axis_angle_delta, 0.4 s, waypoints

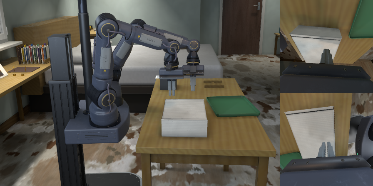R 395 -194 171, 1 0 -100, -99 15 -1, 6. L 517 -61 148, -6 -41 -91, 99 -14 0, 0. Base. Camera 256 -1703 643, -1 96 -30, 100 0 -4

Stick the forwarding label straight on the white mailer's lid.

right position: 0.0 0.1 0.0; rotation: 0.02 -1.00 -0.03 0.1; gripper: 0.0
left position: -2.6 5.8 0.6; rotation: 0.85 0.47 -0.23 0.4
